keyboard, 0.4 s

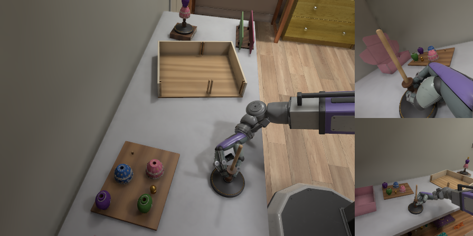R 185 681 382, 1 48 -88, -100 -4 -4, 11, tips 17 34 121, 23 58 122, 9 61 122, -8 29 65, -17 31 57. Camera 730, 3 75 67, 100 -4 0

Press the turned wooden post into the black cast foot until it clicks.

> d1 f9 x11 thumb 2 1 -1 index 0 -3 -1 middle 0 1 1
